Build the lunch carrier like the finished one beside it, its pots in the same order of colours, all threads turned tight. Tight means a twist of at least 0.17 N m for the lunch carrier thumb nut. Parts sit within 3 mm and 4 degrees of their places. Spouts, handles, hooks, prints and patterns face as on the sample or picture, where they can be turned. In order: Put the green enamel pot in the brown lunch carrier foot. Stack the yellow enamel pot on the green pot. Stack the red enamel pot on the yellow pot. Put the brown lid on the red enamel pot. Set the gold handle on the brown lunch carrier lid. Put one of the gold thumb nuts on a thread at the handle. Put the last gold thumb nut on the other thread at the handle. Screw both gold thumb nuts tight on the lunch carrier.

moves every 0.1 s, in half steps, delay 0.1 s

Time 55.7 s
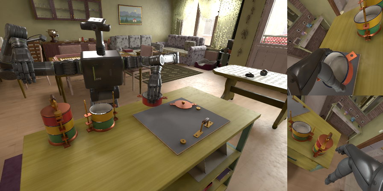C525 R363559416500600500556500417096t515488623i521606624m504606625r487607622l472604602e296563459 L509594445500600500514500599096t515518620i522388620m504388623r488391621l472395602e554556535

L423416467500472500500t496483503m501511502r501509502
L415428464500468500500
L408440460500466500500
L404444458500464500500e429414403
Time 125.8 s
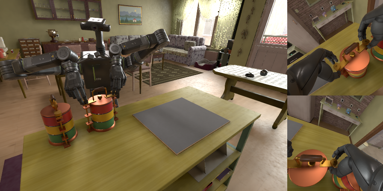C525 R428581403518598508538501407033t514523624i524570625m507572625r490542560l478540554e333554426 L457581429482598488444500583033t515477624i524429625m506429626r490459560l478460555e520517493

R503498496500396498500m500499500r500500502l500500502 L497500504500394500500r500500502l500500502
R504496499500396500500l500500502e530542481 L497498504500394500500r500500502l500500502
R506496501498396500500r500500502e558552470 L497498504502398500500
R506498503498404498500r500499501 L498498502502408500500r500500501
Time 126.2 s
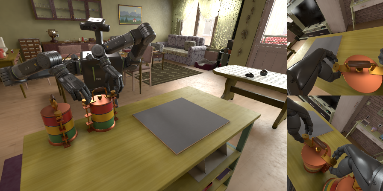C525 R428581402508598519590501456033t515522624i524571625m507571625r490541564l479539558e333562425 L457581429495598479403500523034t515477624i524429625m506429626r490459565l478461559e499511484

R506500503500420498500r500499501 L498500502500422500500
R504498503500450500500 L499498504500452500500
L499498504500480500500
hold
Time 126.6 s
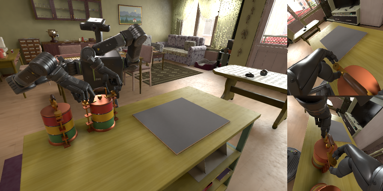C525 R428582402498598521599499510033t515522624i524571625m507571625r490540565l479539559e345567420 L457581429506598480405500469034t515477624i524429625m506429626r490459566l478461559e487513478

hold
L502498502
hold
hold
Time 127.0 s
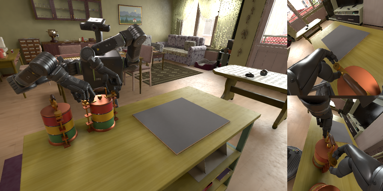C525 R428581402498598521599500512033t515522624i524571625m507571625r490540566l479539559e345567420 L456581429507598480405500468034t515477624i524429625m506429626r490459566l478461559e486513478

L504498503
L504498503
hold
hold
